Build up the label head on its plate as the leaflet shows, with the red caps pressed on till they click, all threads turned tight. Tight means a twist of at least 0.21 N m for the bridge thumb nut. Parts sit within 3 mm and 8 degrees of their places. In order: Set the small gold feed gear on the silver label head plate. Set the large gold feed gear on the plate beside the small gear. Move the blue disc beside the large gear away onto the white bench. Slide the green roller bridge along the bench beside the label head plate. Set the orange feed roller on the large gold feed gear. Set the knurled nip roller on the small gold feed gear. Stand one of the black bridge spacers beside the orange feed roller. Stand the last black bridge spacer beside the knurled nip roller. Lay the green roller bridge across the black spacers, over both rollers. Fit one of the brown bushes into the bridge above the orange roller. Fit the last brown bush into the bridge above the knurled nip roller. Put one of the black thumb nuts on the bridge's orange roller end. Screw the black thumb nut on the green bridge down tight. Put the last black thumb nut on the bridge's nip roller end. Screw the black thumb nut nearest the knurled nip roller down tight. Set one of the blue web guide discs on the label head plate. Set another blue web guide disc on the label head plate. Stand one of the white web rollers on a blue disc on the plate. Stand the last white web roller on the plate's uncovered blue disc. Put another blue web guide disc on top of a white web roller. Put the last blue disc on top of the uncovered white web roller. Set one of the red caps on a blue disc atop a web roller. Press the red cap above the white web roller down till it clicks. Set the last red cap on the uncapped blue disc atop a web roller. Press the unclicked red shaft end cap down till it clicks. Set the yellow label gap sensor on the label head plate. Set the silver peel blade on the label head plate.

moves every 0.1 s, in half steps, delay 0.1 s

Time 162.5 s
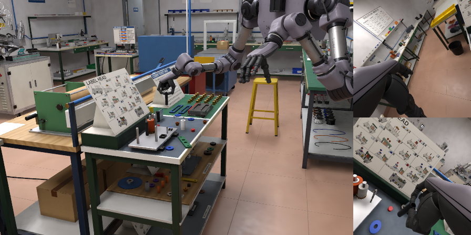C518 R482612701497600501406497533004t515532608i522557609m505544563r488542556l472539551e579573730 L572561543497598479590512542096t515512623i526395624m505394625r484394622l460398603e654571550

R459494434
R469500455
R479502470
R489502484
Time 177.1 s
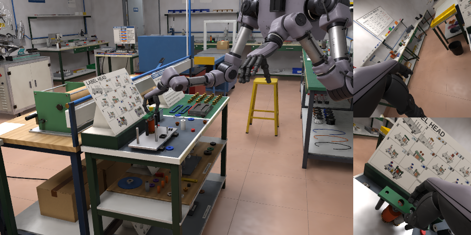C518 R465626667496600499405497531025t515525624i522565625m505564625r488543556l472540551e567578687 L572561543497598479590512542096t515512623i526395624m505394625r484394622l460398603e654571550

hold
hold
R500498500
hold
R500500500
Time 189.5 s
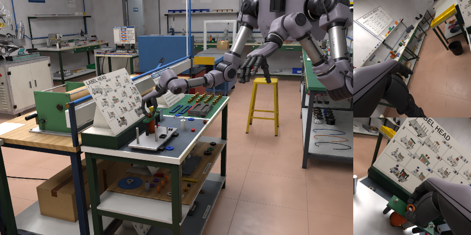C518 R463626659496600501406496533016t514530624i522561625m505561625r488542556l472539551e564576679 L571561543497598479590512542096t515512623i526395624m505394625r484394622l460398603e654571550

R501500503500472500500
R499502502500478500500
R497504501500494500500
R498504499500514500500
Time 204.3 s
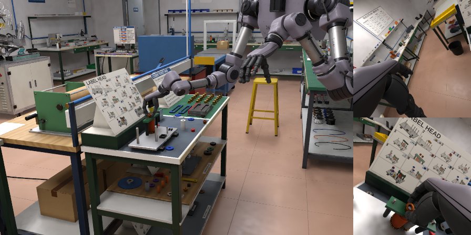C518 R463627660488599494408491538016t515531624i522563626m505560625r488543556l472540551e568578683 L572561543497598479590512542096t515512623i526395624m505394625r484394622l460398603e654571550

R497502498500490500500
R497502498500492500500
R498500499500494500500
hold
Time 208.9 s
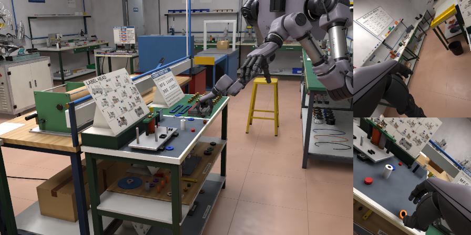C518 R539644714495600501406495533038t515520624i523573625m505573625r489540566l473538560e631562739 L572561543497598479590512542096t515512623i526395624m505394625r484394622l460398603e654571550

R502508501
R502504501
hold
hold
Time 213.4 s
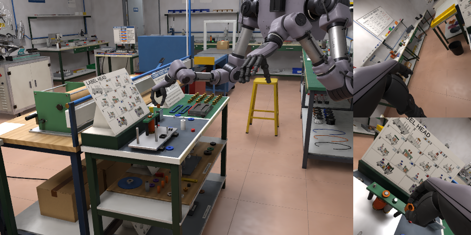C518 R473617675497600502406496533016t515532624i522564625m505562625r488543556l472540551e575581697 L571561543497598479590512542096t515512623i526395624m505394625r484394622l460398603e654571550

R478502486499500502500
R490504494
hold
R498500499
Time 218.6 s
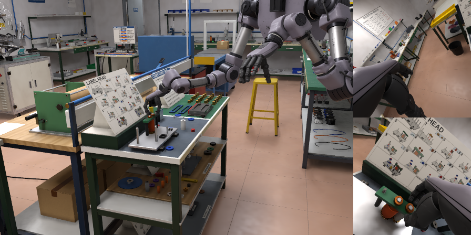C518 R466628668496600499406496533032t515524624i523571625m505571625r489540566l473537559e569579688 L571561543497598479590512542096t515512623i526395624m505394625r484394622l460398603e654571550

R516462517500502500500i500502500
R538462540502506501500t500498500
R560472563501510498500
R574488579501510498500
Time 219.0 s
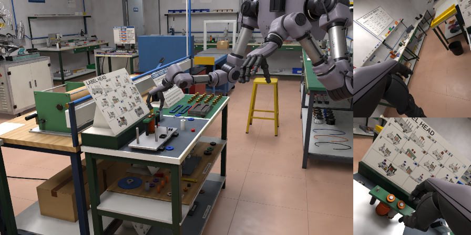C518 R470622672495600500406496534037t515521624i523573625m505573625r489540566l473537559e572580693 L571561543497598479590512542096t515512623i526395624m505394625r484394622l460398603e654571550

R576498583501510498500
R579508585501510498500
R577514581500510500500
R575518580500512500500
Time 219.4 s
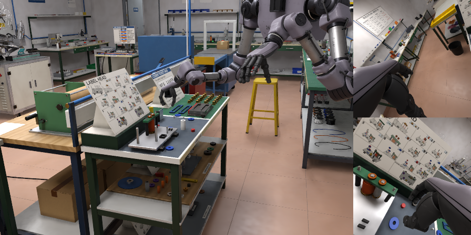C518 R488621691496600501409496542038t514520624i523573625m505573625r489540566l473537559e586581712 L571561543497598479590512542096t515512623i526395624m505394625r484394622l460398603e654571549

R574520581501512498500
R576524583501510498500
R575526580501510498500
R577528581500510500500
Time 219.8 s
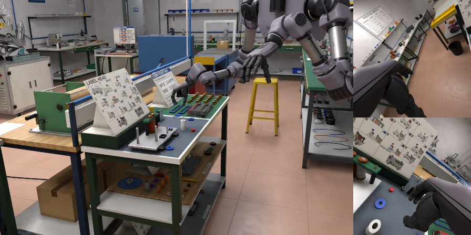C518 R504626708496600501413496549038t514520624i523573625m505573625r489540566l473537559e599574732 L571561543497598480590512542096t515512623i526395624m505394625r484394622l460398603e654571549

R575530580502510501500
R574532581503510499500
R575534580501512498500
R574536579500512500500
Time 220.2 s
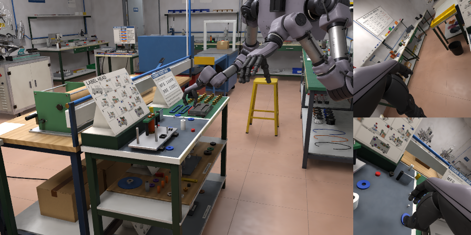C518 R520632725496600503417496556038t514520624i523573625m505573625r489540566l473537559e609562749 L571561543497598479590512542096t515512623i526395624m505394625r484394622l460398603e654571549

R571538575500510500500
R562540567501508498500
R551538558501508498500
R533530537
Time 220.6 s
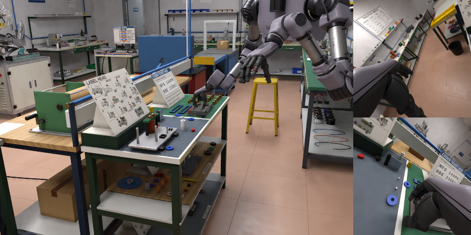C518 R534640740497600503421496561038t514520624i523573625m505573625r489540566l473537559e616551757 L572561543497598479590512542096t515512623i526395624m505394625r484394622l460398603e654571549

R521524520500502500500
R511516509
R504508505
hold
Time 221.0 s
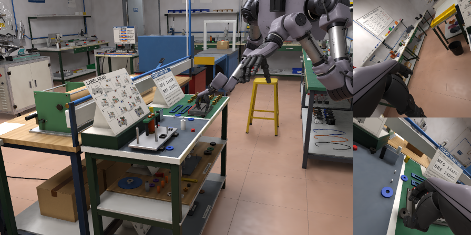C518 R538645744497600503422496563038t514520624i523573625m505573625r489540566l473537559e619550757 L572561543497598479590512542096t515512623i526395624m505394625r484394622l460398603e654571550

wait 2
R503502499500502500500
R506508499
R506526499
R502542501
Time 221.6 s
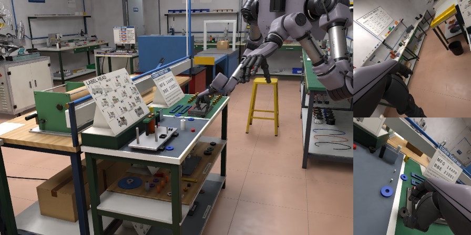C518 R539645744497600503423496563038t514520624i523573625m505573625r489540566l473537559e619551757 L571561543497598479590512542096t515512623i526395624m505394625r484394622l460398603e654571550

R500544500
R500534500
R500518500
hold
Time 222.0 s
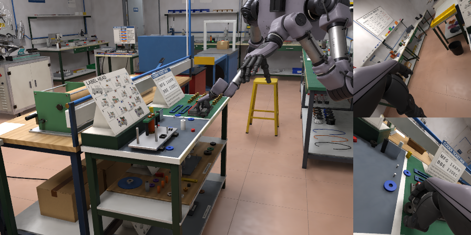C518 R539654744497600503423496563038t514520624i523573625m505573625r489540566l473537559e620557751 L571561543497598479590512542096t515512623i526395624m505394625r484394622l460398603e654571550

hold
Rt501501500i500498500m500499500
Rt501505500i500495500m500495500
Rt500508500i499492500m500492500
Rt500510500i500495500m500490500
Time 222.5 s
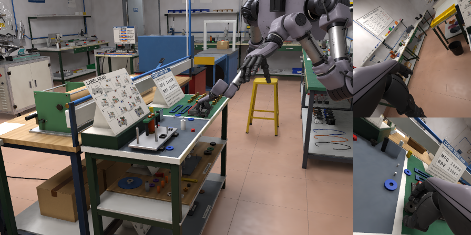C518 R539654744497600503423496563035t515521624i523571625m505572625r489540566l473537559e620557750 L571561543497598479590512542096t515512623i526395624m505394625r484394622l460398603e654571550

Rt500503500i499495500m500495500
Rt500498500i500499500
Rt501511497i499492498m500495498r500500499l500500499
Rt503526491i499487495m500489495r500500497l500500497
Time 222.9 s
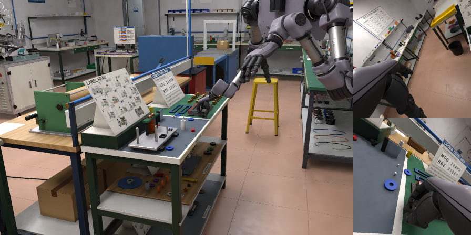C518 R539654744497600503423496563025t515526624i522566626m505565625r489540566l473537559e620557750 L571561543497598479590512542096t515512623i526395624m505394625r484394622l460398603e654571550

Rt504535486i499482494m500485493
Rt504533486r500500497
Rt504533486i498481493m500485493r500500497l500500498
Rt504531487i498481493l500500498
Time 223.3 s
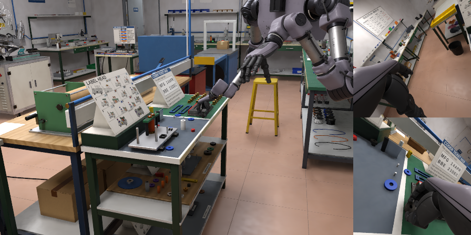C518 R539654744497600503423496563020t515530623i522565625m505563624r489540563l473537557e620557750 L571561543497598479590512542096t515512623i526395624m505394625r484394622l460398603e654571550

Rt503528489i499482494m500486494r500500497l500500498
R500496500t503525491i499484495m500488495r500501497l500501498
R498478499t503524491i499485495m500489495l500501498
R496456495t502522492i499486496m500490496r500501497l500501498
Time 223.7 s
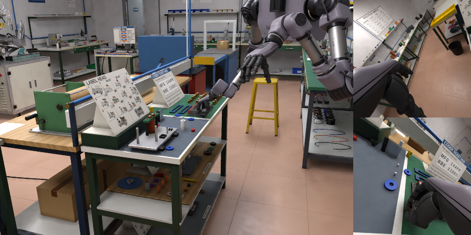C518 R539654744497600503423496563020t515530624i522565625m505563624r489541559l473538554e620557750 L571561543497598479590512542096t515512623i526395624m505394625r484394622l460398603e654571550

R485434479500496500500t502521493i499487496r500501498l500501498
R473424460500494500500
R460428440500492500500t502520493m500490496r500501499l500501499
R454438427500490500500m500491496r500501499l500501499
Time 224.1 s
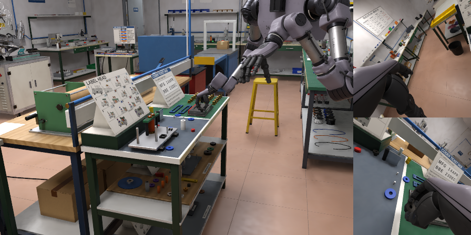C518 R536642740497600503421496562020t515529624i522565625m505563625r488542556l473539552e619551757 L572561543497598479590512542096t515512623i526395624m505394625r484394622l460398603e654571550

R447446418500488500500
R446456417500488500500
R443462413500488500500t502521493
R444466411498488499500
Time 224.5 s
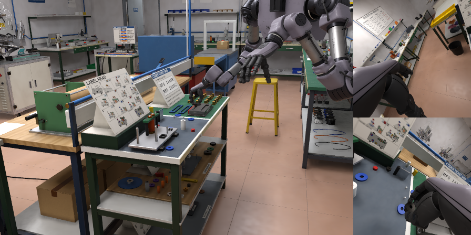C518 R526630724496600503417496555020t515529624i522565625m505563625r488543556l472540551e614558751 L572561543497598479590512542096t515512623i526395624m505394625r484394622l460398603e654571550

R441468409498488499500
R440472411500488500500
R441474409499488502500
R443478410499488502500
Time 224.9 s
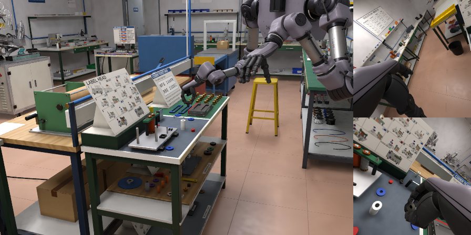C518 R513623705497600502412496548020t515529624i522565625m505563625r488543556l472540551e608573733 L571561543497598479590512542096t515512623i526395624m505394625r484394622l460398603e654571550

R442480412500488500500
R440482411500488500500
R439484408500488500500
R443486410500488500500
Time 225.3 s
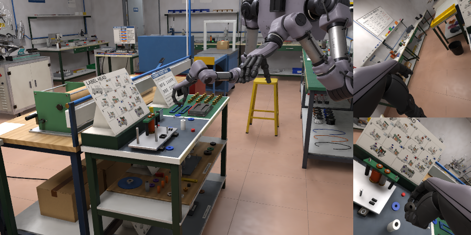C518 R501619686497600501408496540020t515529624i522565625m505563625r488543556l472540551e599582710 L571561543497598479590512542096t515512623i526395624m505394625r484394622l460398603e654571550

R445488414499488502500
R446490417499488502500
R455496432500490500500
R466502448500492500500
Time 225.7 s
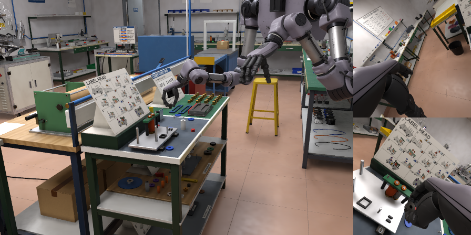C518 R489617668496600501405496532020t515529624i522565625m505563625r488543556l472540551e588584690 L571561543497598479590512542096t515512623i526395624m505394625r484394622l460398603e654571550

R483502471
R495500492
hold
hold
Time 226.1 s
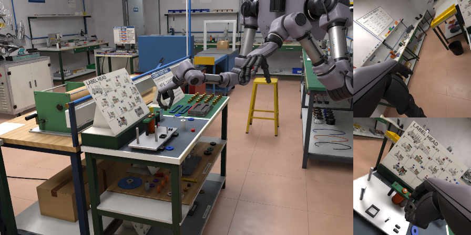C518 R484617660496600501404496528020t515529624i522565625m505563625r488543556l472540551e584583684 L571561543497598479590512542096t515512623i526395624m505394625r484394622l460398603e654571550

R500500500
hold
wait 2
R500502500
hold
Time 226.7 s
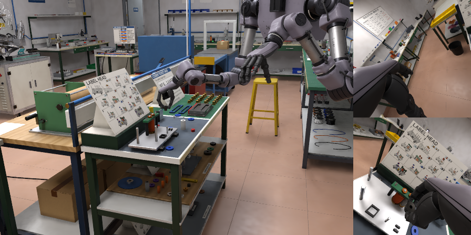C518 R484617661496600501404496528020t515529624i522565625m505563625r488543556l472540551e584583684 L571561543497598479590512542096t515512623i526395624m505394625r484394622l460398603e654571550

hold
hold
B503497503
B510487512
B519474523
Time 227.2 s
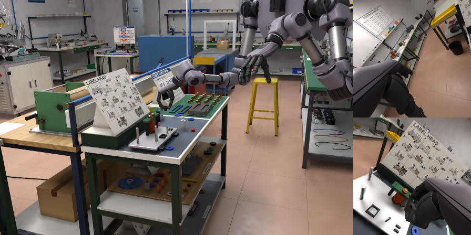C518 R484617660496600501404496528020t515529624i522565625m505563625r488543556l472540551e584583684 L572561543497598479590512542096t515512623i526395624m505394625r484394622l460398603e653571550

B526463532
B530459536
B527463532
B520473524
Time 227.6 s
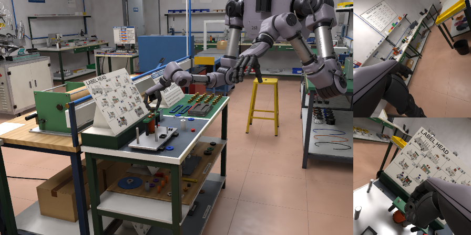C518 R468617655496600501402496520020t515529624i522565625m505563625r488543556l472540551e566583686 L565561545498598479586512549096t515512623i526395624m505394625r484394622l460398603e646571558

R503500499 B509488511
hold
hold
hold
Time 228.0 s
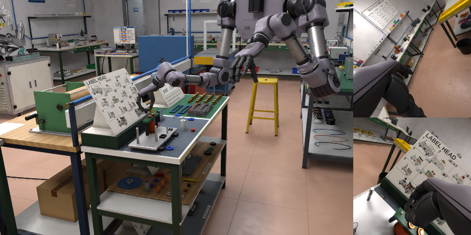C518 R460617650496600500401496516020t515529624i522565625m505563625r488543556l472540551e556583686 L562561545500598479584512553096t515512623i526395624m505394625r484394622l460398603e642571562

hold
hold
hold
R500490504
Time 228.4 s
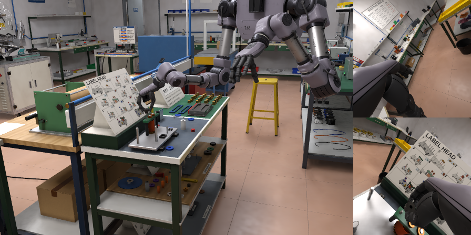C518 R460617650496600500401496516020t515529624i522565625m505563625r488543556l472540551e556583686 L562561545500598479584512553096t515512623i526395624m505394625r484394622l460398603e642571561

R502482508
R502492513
R503508514
R503514511
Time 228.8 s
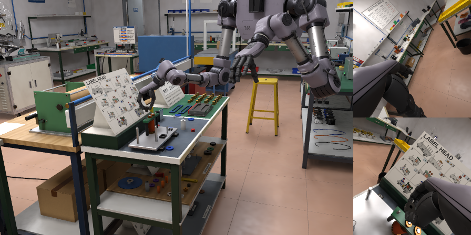C518 R460615652496600500401496516020t515529624i522565625m505563625r488543556l472540551e556583687 L562561545499598479584512553096t515512623i526395624m505394625r484394622l460398603e642571561

R501508506
hold
hold
hold
R497516486497500501500
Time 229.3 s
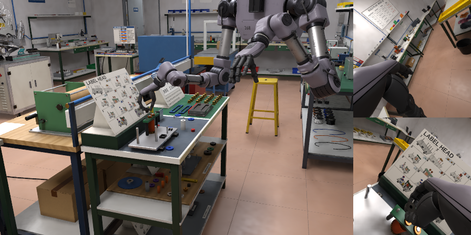C518 R461617653496600500401496516020t515529624i522565625m505563625r488543556l472540551e557583689 L562561545500598479584512553096t515512623i526395624m505394625r484394622l460398603e642571561

R493530477
R496526481497500501500
R497514493
R497510501
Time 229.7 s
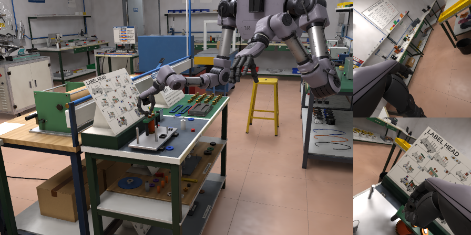C518 R460621650496600499401496516020t515529624i522565625m505563625r488543556l472540551e557583687 L562561545500598479584512553096t515512623i526395624m505394625r484394622l460398603e642571562

R499510502t503521493i499486496m500492497
R500506500
R500506500
hold
